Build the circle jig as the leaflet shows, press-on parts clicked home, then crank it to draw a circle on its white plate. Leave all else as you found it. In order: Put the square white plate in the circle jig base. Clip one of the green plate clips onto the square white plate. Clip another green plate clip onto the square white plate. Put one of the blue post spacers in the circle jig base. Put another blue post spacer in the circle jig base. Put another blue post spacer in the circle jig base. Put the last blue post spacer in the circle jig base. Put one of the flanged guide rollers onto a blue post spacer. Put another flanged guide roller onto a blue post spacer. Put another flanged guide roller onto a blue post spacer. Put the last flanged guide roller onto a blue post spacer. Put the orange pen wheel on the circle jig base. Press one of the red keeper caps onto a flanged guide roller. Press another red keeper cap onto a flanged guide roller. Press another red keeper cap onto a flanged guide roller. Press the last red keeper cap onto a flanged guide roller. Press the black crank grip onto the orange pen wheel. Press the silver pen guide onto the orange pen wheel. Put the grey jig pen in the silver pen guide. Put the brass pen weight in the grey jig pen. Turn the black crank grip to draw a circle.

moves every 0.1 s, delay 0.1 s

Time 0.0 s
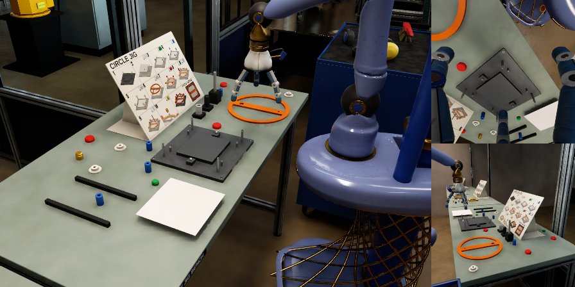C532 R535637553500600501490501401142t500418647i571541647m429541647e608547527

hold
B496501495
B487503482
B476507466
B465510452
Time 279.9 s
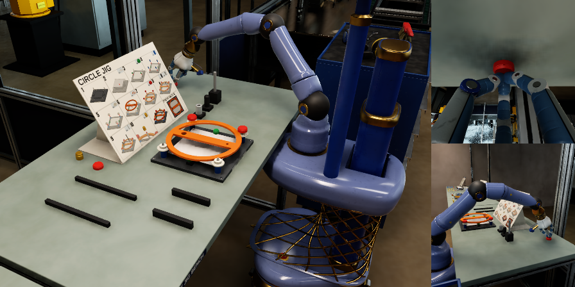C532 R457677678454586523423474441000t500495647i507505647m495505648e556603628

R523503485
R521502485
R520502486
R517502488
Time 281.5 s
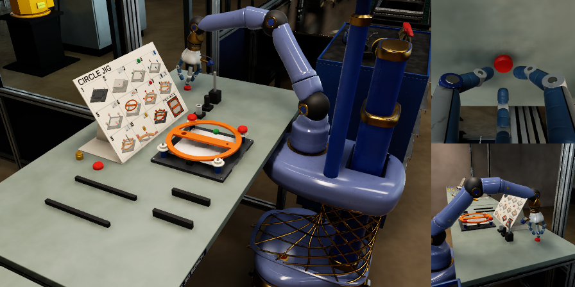C532 R472672667483598509418490443038t500473646i524514647m477513647e557600625

R498501501493500486500m498501500
R499500500496500491500
hold
hold
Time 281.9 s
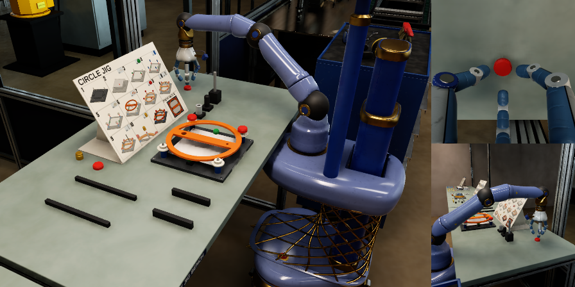C532 R471672667499600500418499443044t500470646i526515647m474515647e544613629

hold
R500511500
R501521500
R501521500
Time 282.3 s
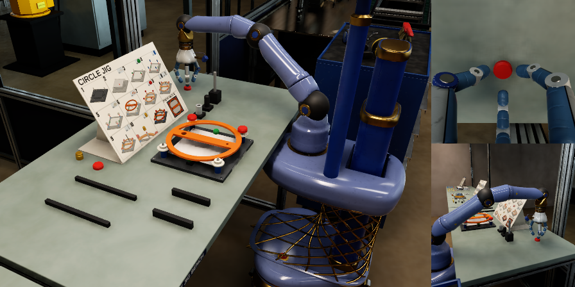C532 R472674667500600500418500443044t500470646i526515647m474515647e543613629

R501516500
R500509500
hold
Rt500504500i496498500m504498500
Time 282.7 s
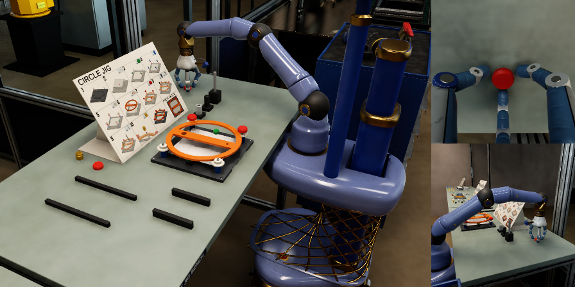C532 R472681667499600500418500443044t500470646i526514646m474514646e544614630

hold
Rt500504500
Rt500504500i496498500m504498500
Rt500504500i496498500m504498500
Rt500504500i496498500m504498500
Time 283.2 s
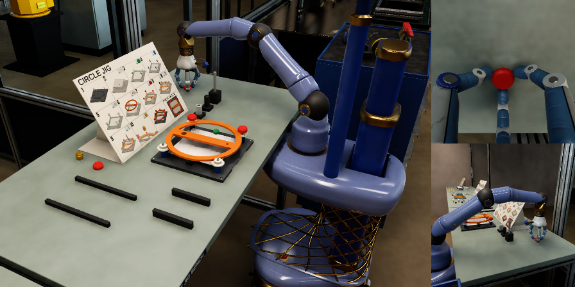C532 R472681667499600500418500443036t500474646i523513646m478513646e544614630

Rt500504500i496498500m504498500
Rt500502499i497499499m503498499
Rt500505498i492496497m508496497
Rt500509496i487493494m513493494
Rt500510496i487492494m513492494
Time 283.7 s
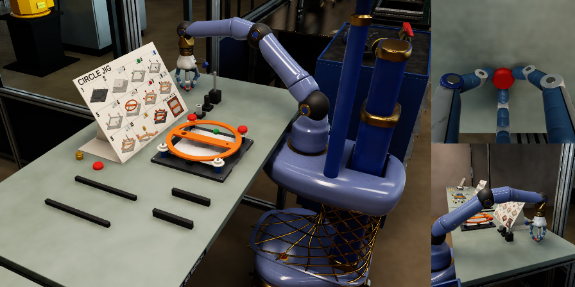C532 R472681667499600500418500443031t500477646i520512646m480511646e544614630

hold
Rm512493494
hold
hold
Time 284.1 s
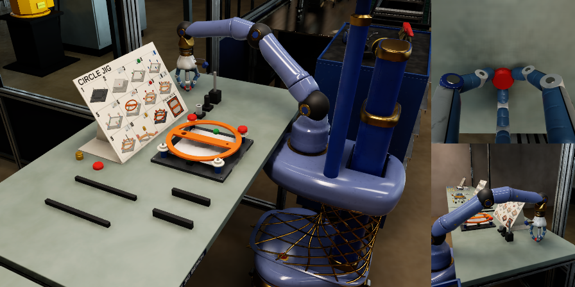C532 R472681667499600500418500443029t500477646i519511646m481511646e544614630

R501493495
R503485489
R505482477e511482492
R507484466
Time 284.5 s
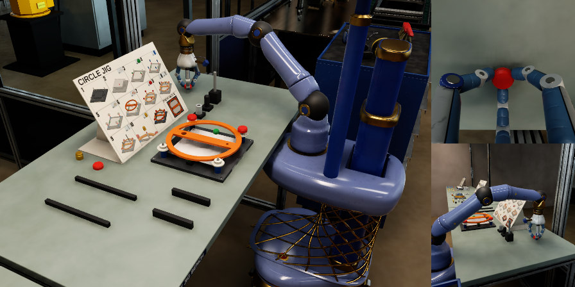C532 R472677664499600500418500443029t500477646i519511646m481510646e545611628

R509484457
R509482452
R510481451
R510482450
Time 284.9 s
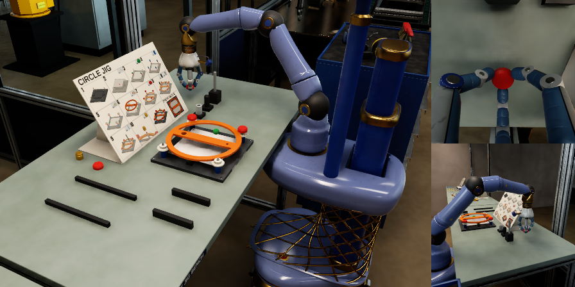C532 R476670644499600501418500443029t500477646i519511646m481510646e552600620

R510481450
R510481451
R510482451
R510482450500499499500
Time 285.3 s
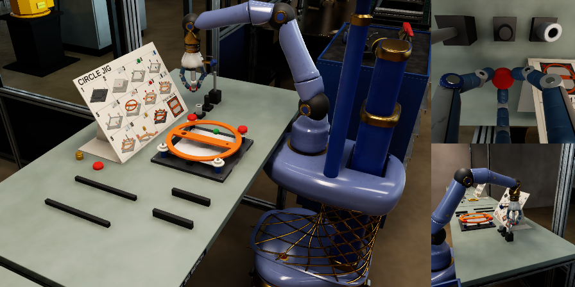C532 R480662622499600501418500443029t500477646i519511646m481510646e560590609

R509481450
R509481450
R510483450
R510486449
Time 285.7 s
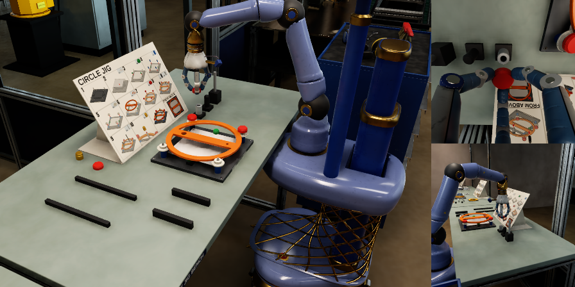C532 R485654600499600502418500443028t500477646i519511646m481510646e565585598

R510491448
R511496449
R511501448
R510506448
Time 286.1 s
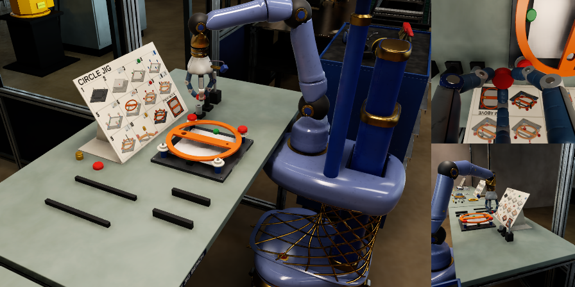C532 R489651577499600501418500443028t500477646i519511646m481510646e569582590

R510508448499499500500
R510509449
R510509449
R510509449
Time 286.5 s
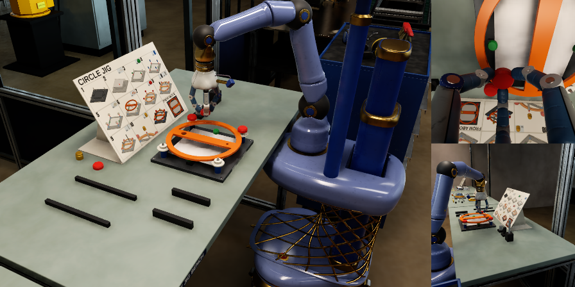C532 R493654557499600501418500442028t500477646i519511646m481510646e568582585

R511509449e484505495
R511509449e481507493
R510509449
R510509449i489492494m512495494
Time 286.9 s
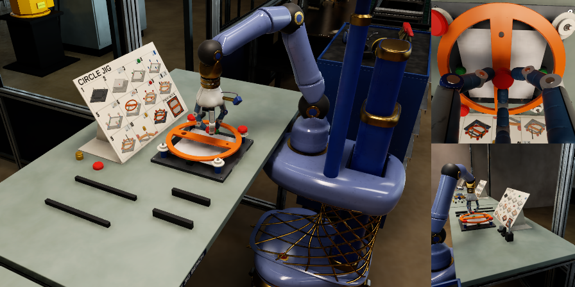C532 R498659531499600501418500442028t500477646i519511646m481510646e561585582

R509509452
R509508457
R508506464
R506504472
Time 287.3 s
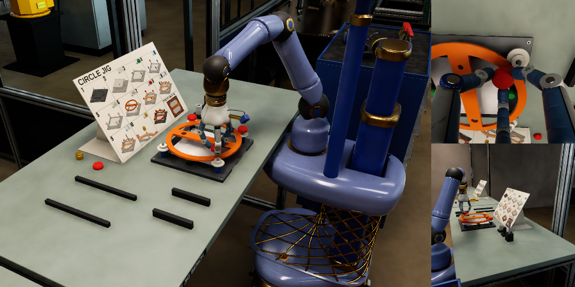C532 R502663510499600501418500442028t500477646i520510646m481511645e553589574

R503502485
R501501496
hold
Rt500510496m511494495
